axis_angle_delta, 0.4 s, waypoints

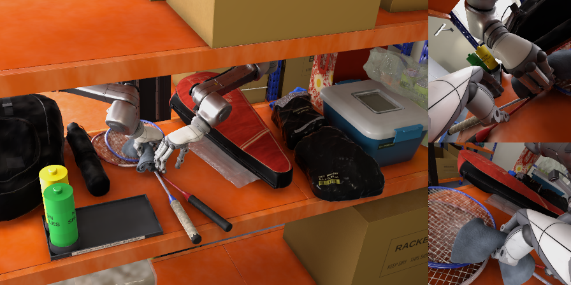R 564 -229 40, -14 -1 -99, -8 100 0, 12, tips 15 28 135, 27 55 136, 7 57 138, -11 55 131. L 676 -204 71, 2 -26 -96, -13 96 -27, 48, tips 13 -18 135, 26 -83 137, 7 -82 137, -11 -83 132. Base. Camera 1938 -735 1064, -73 40 -55, 45 89 5

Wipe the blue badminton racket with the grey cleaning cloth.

right position: 0.0 0.1 0.0; rotation: -0.12 -0.48 -0.87 0.5; gripper: 0.0; thumb: 0.7 5.2 -2.5; index: -0.9 -2.8 -1.5; middle: -0.3 -2.0 -1.1; ring: 0.0 -0.6 -0.3
left position: -5.3 7.6 4.2; rotation: 0.44 0.01 0.90 7.6; gripper: 6.2; thumb: -0.1 0.6 -0.1; index: -0.2 -0.7 -0.2; middle: -0.1 -0.8 -0.2; ring: 0.0 -0.8 -0.1
base: 0.0 0.0 0.0
